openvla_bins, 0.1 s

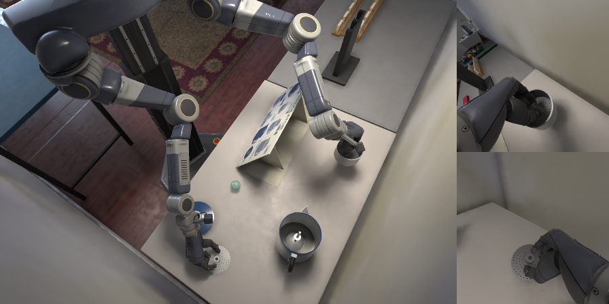R -44 361 964, 60 48 64, -25 87 -42, 19, tips 15 23 124, 15 71 125, 6 43 74, -9 40 66, -21 39 59. L 416 -12 971, 23 59 78, -79 57 -20, 3, tips 15 -34 125, 15 -60 126, 6 -45 64, -10 -42 58, -22 -41 53. Base. Camera 1028, -11 -46 -88

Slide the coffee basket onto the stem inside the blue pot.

128 128 128 128 128 128 51 128 127 129 128 128 128 128 128 128 128 128 128 128 128 128 117 136 116 129 134 138 2 128 128 128 128 128 128 128 128 128 128 128 128 128 128 128 128 128 128
